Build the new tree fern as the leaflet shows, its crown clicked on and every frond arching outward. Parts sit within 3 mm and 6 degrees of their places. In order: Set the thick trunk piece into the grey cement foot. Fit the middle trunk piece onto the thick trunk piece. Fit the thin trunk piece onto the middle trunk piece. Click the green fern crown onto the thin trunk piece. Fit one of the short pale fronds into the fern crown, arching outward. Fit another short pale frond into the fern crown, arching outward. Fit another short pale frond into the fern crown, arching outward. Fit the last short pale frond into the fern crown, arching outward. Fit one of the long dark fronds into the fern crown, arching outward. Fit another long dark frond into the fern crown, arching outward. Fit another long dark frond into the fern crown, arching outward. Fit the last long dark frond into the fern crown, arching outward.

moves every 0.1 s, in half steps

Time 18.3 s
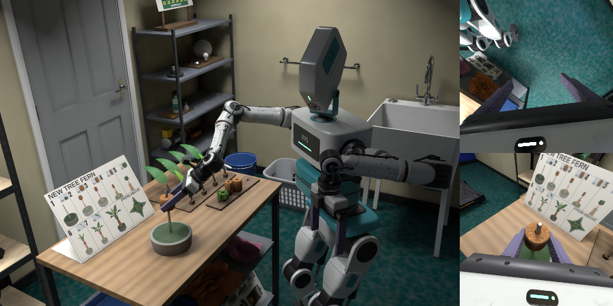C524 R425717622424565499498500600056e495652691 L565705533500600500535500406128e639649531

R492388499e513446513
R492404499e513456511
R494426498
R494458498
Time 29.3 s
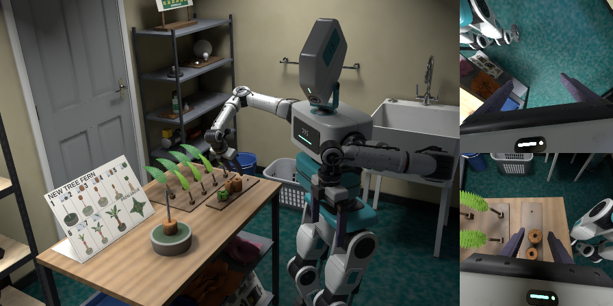C524 R498739725536585537573499431063e508657762 L565698534500600500535500406128e639642531

hold
hold
hold
R504534502
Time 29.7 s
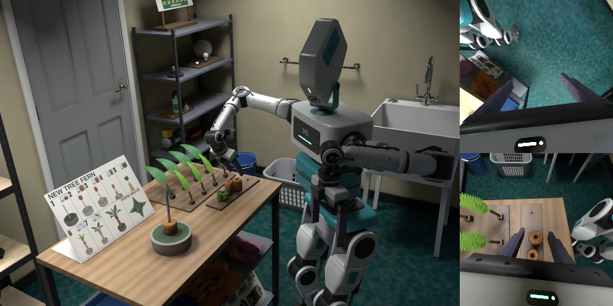C524 R498740726537585538572500431063e508657762 L565698533500600500535500406128e639642531

R508566503
R506572504
R502562502
R500544500
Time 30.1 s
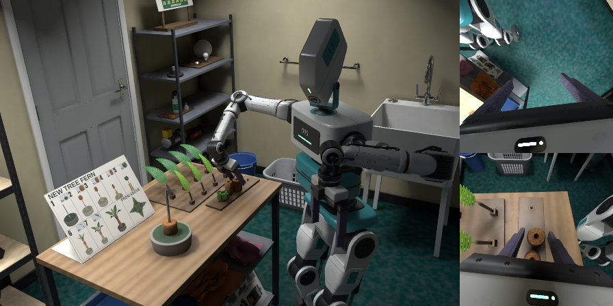C524 R499754727537584539573500431063e506662759 L565698533500600500535500406128e639642531

R500528500
hold
R500504500
hold
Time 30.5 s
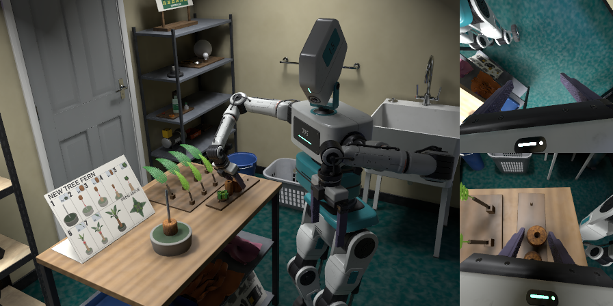C524 R499758727537585538573500431063e505664759 L565698533500600500535500406128e639642531

R500500500500502500473
hold
hold
hold
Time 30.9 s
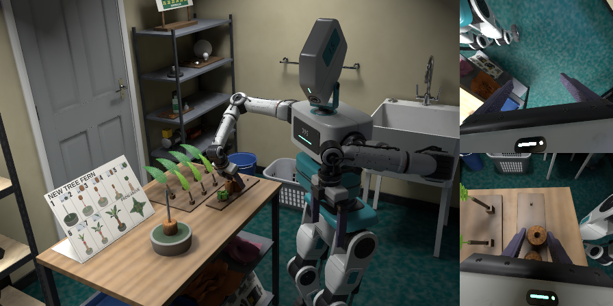C524 R499758727537585538572500430047e505664759 L565698533500600500535500406128e639642531

hold
R500502500
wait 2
R500480500
R500456500e507478508
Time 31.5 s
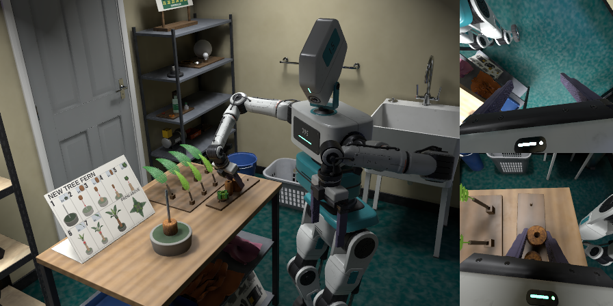C524 R499756727537585538572500431045e505663759 L565698533500600500535500406128e639642531

R500438500
R500428500
R500424498
R495428492
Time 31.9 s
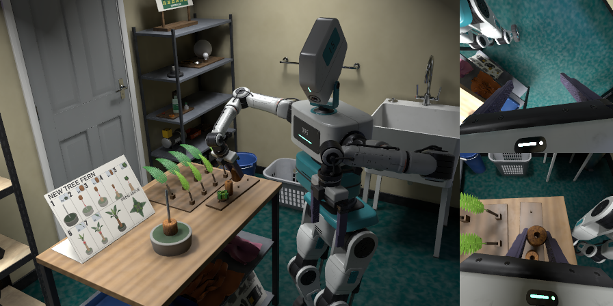C524 R499741726537585538572500431045e509657763 L565698533500600500535500406128e639642531

R482446473
R473464458
R480482469
R493494488
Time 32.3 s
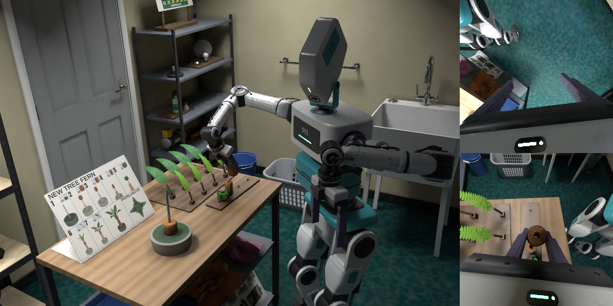C524 R495732720537585538572500431045e505655758 L565698533500600500535500406128e639642531

hold
hold
R494492494500494500500
R485480483500484500500e486484475
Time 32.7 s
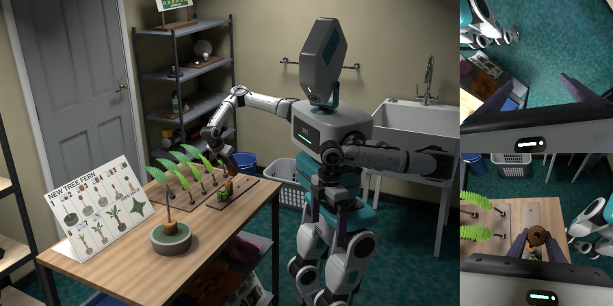C524 R495731719536585539573500432045e504654757 L565698533500600500535500406128e639642531

R460462453500460502500e467470438
R438448425500434502500e457452405
R427444409502422500500e461442391
R422448404500420500500e475440390
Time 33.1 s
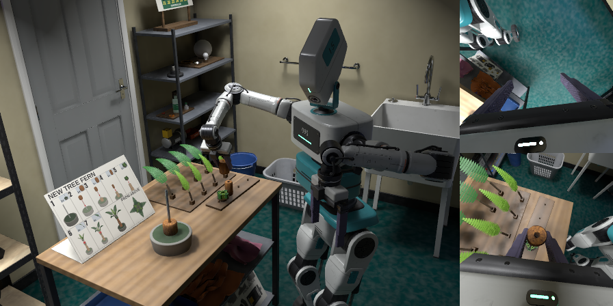C524 R483721705516584551595500469045e497645738 L565698533500600500535500406128e639642531

R422452402500420500500e488448399
R422454400500418502500e495462414
R420456398498418502500e501470430
R420458396498418500500
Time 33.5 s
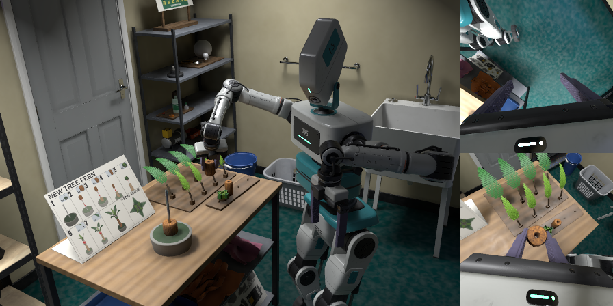C524 R466711682484584551595500530045e495636718 L565698533500600500535500406128e639642531

R422458394498418500500
R421460392498418502500
R423462390498418502500
R423462390498418502500
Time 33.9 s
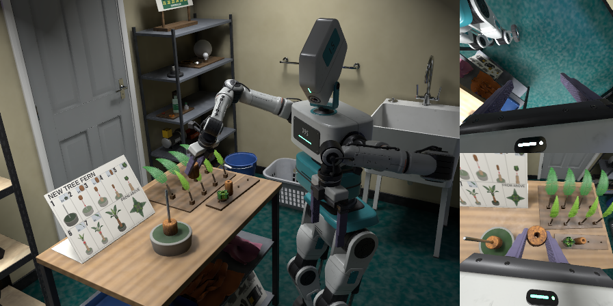C524 R449702658458585533560499580045e496634708 L565698533500600500535500406128e639642531

R425464389498418500500
R427468387498418500500
R429472389496418502500
R436478395496422502500
